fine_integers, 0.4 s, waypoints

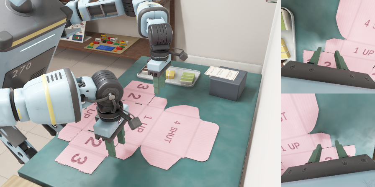R 605 -191 39, -1 6 -100, 0 -100 -6, 44. L 606 136 55, 0 -4 -100, -1 -100 4, 44. Base. Camera 942 -665 583, -39 75 -54, 90 43 -5
60507,-19056,3942,-30821,-5,101,4425,60576,13637,5510,31005,-164,80,4357,0,0,0

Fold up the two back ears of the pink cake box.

60627,-19030,1524,-30813,1,90,4425,60993,13654,1767,30991,-151,165,4357,-5,4,1
